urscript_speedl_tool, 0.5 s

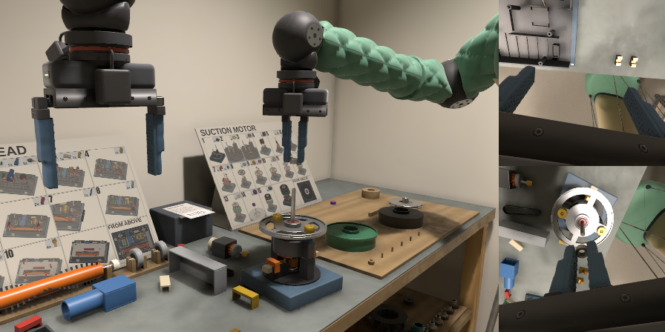R 83 126 777, 0 100 0, 97 0 -24, 14. L -164 98 488, 0 100 0, 79 0 62, 110. Base. Camera 1204, 0 18 98, 100 -1 0

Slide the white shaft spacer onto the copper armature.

speedl(in_tool([-0.001, 0.002, 0.025, 0.00, 0.00, 0.00]), a=5) # right
rq_move(255) # right
speedl(in_tool([0.000, 0.001, 0.000, 0.00, 0.00, 0.00]), a=5) # left
rq_move(0) # left
set_base([0.000, 0.000, 0.000])
